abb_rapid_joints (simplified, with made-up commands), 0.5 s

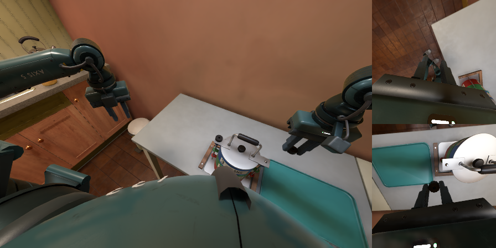R joints 93 62 -87 124 -86 94 -111, 372 -238 236, 1 -1 -100, 11 99 -1, 26. L joints 94 80 -88 123 -86 95 -98, 354 338 237, 0 0 -100, 61 -79 0, 33. Torso joints 487. Base. Head 16 49. Camera 104 21 562, 64 18 -75, 27 -96 0
T_ROB_R: MoveAbsJ [93.0,61.6,-87.1,123.8,-86.1,94.0,-111.2], v10, fine, tool0;
T_ROB_R: g_MoveTo 26.3;
T_ROB_L: MoveAbsJ [94.3,79.6,-88.1,123.2,-85.8,94.9,-98.3], v10, fine, tool0;
T_ROB_L: g_MoveTo 32.6;
Set_torso [487.3];
Set_base [0.0,0.0,0.0];
Set_head [15.5,48.8];

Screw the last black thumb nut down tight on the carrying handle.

T_ROB_R: MoveAbsJ [91.3,55.1,-87.4,128.4,-87.0,92.3,-119.6], v150, fine, tool0;
T_ROB_R: g_MoveTo 22.5;
T_ROB_L: MoveAbsJ [94.4,79.6,-88.0,123.2,-85.7,95.0,-98.3], v10, fine, tool0;
Set_base [0.0,-0.1,0.0];
